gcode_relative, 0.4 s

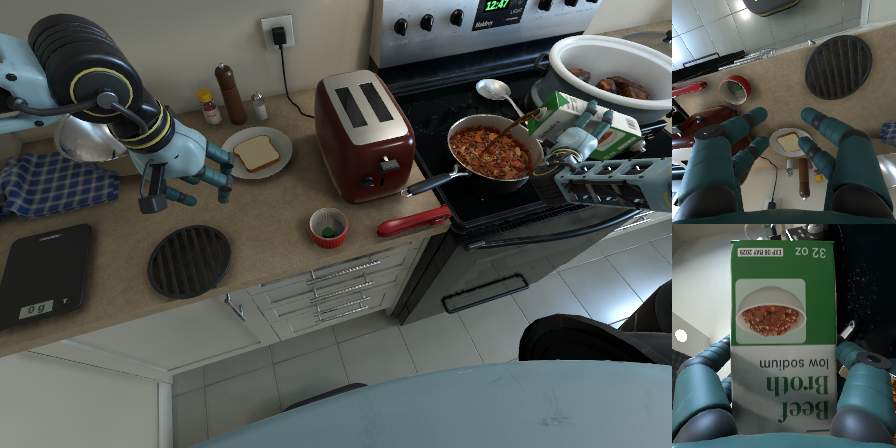R 494 -713 160, 58 -81 -9, 10 17 -98, 79, tips 19 -48 131, 19 47 131, -19 47 131, -19 -48 132. L 469 75 267, 16 -14 -98, 26 96 -9, 34, tips 19 25 131, 19 -25 131, -19 -25 131, -19 25 131. Camera 122 -25 644, 51 -16 -85, -30 -96 0

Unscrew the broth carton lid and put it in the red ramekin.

T1 G91 G1 X-0.3 Y-0.2 Z0.7 A-1.0 B0.7 C0.0 S64.9
T2 G91 G1 X-12.1 Y91.5 Z24.7 A2.3 B2.8 C0.5 S34.0
